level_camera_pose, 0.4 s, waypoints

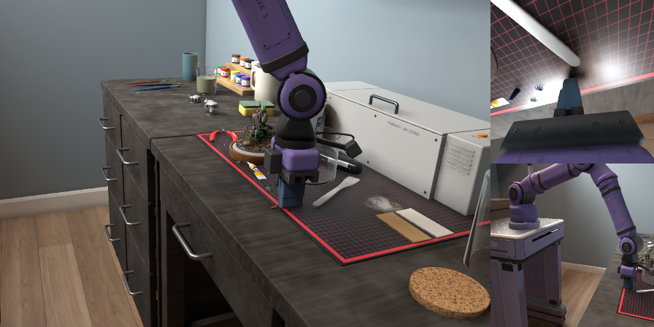R 97 346 740, 1 100 0, 28 0 -96, 0. Camera 358, 2 36 93, 100 -5 0
R524586435501600500528500404000

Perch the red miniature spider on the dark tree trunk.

R524586435501600500528500404002
